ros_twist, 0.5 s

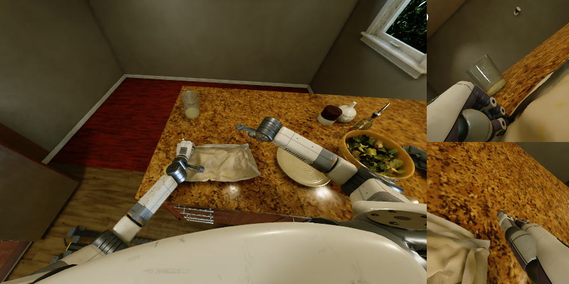R 500 -272 1003, -17 9 -98, 90 -39 -19, 28, tips 55 104 74, 26 141 100, 5 153 102, -18 145 98, -40 123 85. L 595 38 935, 57 -14 -81, -78 20 -59, 0, tips 20 -46 124, 24 -55 127, 6 -41 122, -10 -43 56, -22 -42 51. Base. Head -9 53. Camera 123 -12 1598, 59 -9 -80, -16 -99 0

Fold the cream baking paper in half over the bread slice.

right_twist: {linear: {x: -0.070, y: 0.033, z: -0.048}, angular: {x: -0.13, y: -0.40, z: 0.51}}
right_gripper: {position: 0.028}
right_thumb: {thumb_x: 0.000, thumb_y: 0.000, thumb_z: 0.000}
right_index: {index_x: 0.001, index_y: -0.001, index_z: 0.001}
right_middle: {middle_x: 0.000, middle_y: 0.000, middle_z: 0.000}
right_ring: {ring_x: 0.000, ring_y: 0.000, ring_z: 0.000}
right_little: {little_x: 0.000, little_y: 0.000, little_z: 0.000}
left_twist: {linear: {x: 0.000, y: 0.000, z: 0.000}, angular: {x: 0.00, y: 0.00, z: 0.00}}
left_gripper: {position: 0.000}
left_thumb: {thumb_x: 0.000, thumb_y: 0.000, thumb_z: 0.000}
left_index: {index_x: 0.000, index_y: 0.000, index_z: 0.000}
left_middle: {middle_x: 0.000, middle_y: 0.000, middle_z: 0.000}
left_ring: {ring_x: 0.000, ring_y: 0.000, ring_z: 0.000}
left_little: {little_x: 0.000, little_y: 0.000, little_z: 0.000}
cmd_vel: {linear: {x: 0.000, y: 0.000}, angular: {z: 0.000}}
head: {pan: 0.00, tilt: 0.00}
